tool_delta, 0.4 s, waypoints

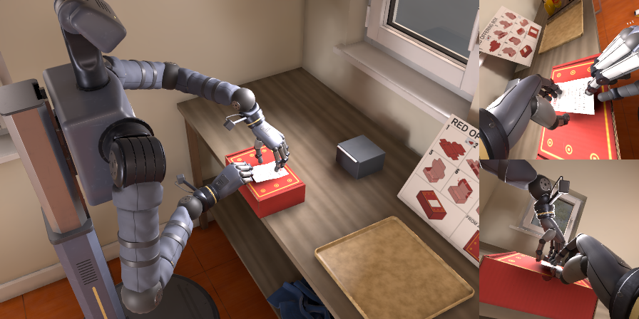R -19 947 1105, 64 45 62, 50 -86 11, 6, tips 16 31 124, 16 61 125, 7 44 74, -10 40 66, -21 39 60. L 49 957 1159, -2 100 2, -82 -3 57, 47, tips 15 -17 124, 21 -80 126, 4 -78 126, -12 -77 122, -28 -78 109. Base. Camera 1808, -3 63 78, 100 5 0

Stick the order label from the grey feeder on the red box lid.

R498500503500500500499t499501500i500500500m500500500r500500500l500500500 L499501513496501500506t500500500i500495500m500493502r500500500l500500500 B500500500
